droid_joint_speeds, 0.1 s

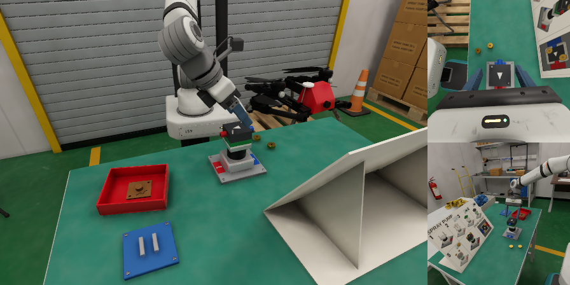R joints 6 18 101 34 76 57, 533 70 161, -11 56 -82, 97 23 2, 74. Torso joints 399. Camera 1066 -76 445, -82 13 -55, 17 99 -3

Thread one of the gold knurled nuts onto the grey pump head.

[-0.35, -0.21, 0.02, -0.34, -0.06, -0.09, 0.60, 0.000]
